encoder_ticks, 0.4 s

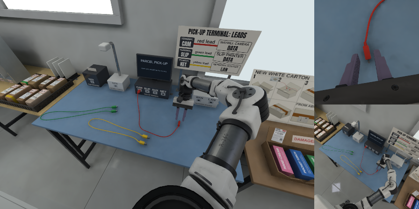R joints 28 103 -120 74 -52 88 -147, 752 35 46, -45 -1 -89, -1 100 0, 28. Torso joints 631. Base. Camera 249 24 626, 69 21 -69, 29 -96 0
2372,3225,687,2894,1459,3053,379,28,631,0,0,2048

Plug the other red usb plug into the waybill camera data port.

2386,3215,682,2930,1445,3026,395,28,631,0,0,2048
